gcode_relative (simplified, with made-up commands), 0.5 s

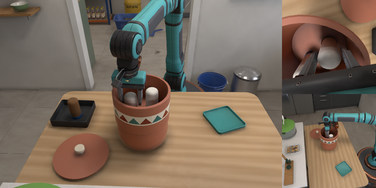R 684 -333 196, 0 0 -100, -27 -96 0, 57. Camera 1308 -346 705, -79 7 -61, 11 99 -3

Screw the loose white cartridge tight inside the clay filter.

G91 G1 X-0.5 Y-0.6 Z0.6 A-0.1 B-0.4 C35.4 S57.5
